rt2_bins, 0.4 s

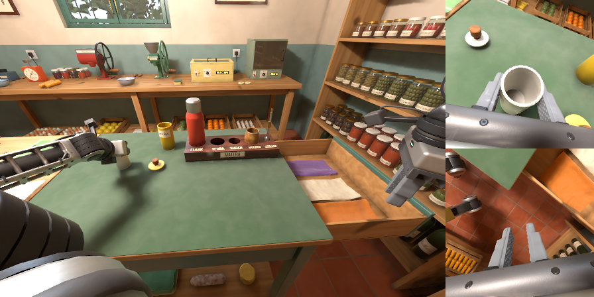R 481 -97 981, 0 -2 -100, 100 -2 0, 22. L 298 668 869, 49 61 -62, 78 -62 0, 48. Base. Head 35 34. Camera 112 52 1235, 67 48 -57, 58 -81 0

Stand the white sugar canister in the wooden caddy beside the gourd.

0 128 128 128 128 128 128 204 131 110 158 128 128 124 155 128 128 128 128 128
